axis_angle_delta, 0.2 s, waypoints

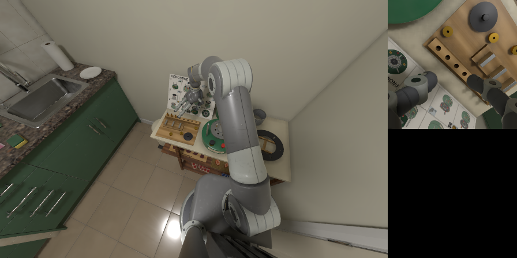R 614 321 1000, -6 5 -100, -66 75 8, 40, tips 0 -33 176, 30 125 157, 0 30 178, -30 124 157. Base. Camera 8 173 1709, 52 12 -84, 23 -97 0

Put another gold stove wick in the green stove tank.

position: 0.9 5.6 -2.2; rotation: 0.39 0.14 -0.91 2.4; gripper: 4.0; thumb: 0.0 0.1 0.0; index: 0.0 0.0 0.0; middle: 0.0 0.0 0.0; ring: 0.0 -0.1 0.1
base: 0.0 0.0 -0.1
